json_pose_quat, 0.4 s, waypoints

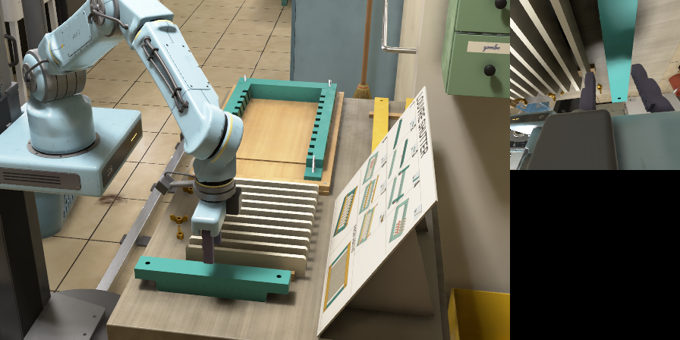R 518 -441 80, -1 1 -100, 0 -100 -1, 47. Base. Camera 752 -1459 773, -14 87 -47, 99 16 0
{"arm": {"position": [0.518, -0.441, 0.080], "rotation": [0.003, -1.000, 0.001, 0.003], "gripper": 0.047}, "base": [0.000, 0.000, 0.000]}

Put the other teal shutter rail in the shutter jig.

{"arm": {"position": [0.519, -0.456, 0.071], "rotation": [0.001, -1.000, 0.001, 0.001]}}
